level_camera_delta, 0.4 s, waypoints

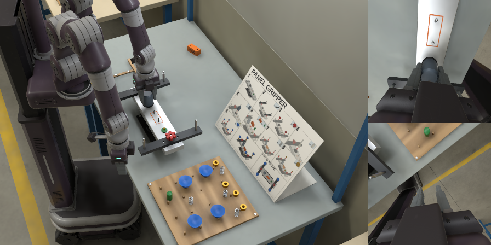R -202 1283 952, 1 100 0, 0 0 -100, 33. L -142 1346 1341, 0 100 0, -93 0 -37, 40. Base. Camera 1448, 0 74 67, 100 0 0

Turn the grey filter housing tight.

R500500500500500500500 L500500499500596501461 B500500500
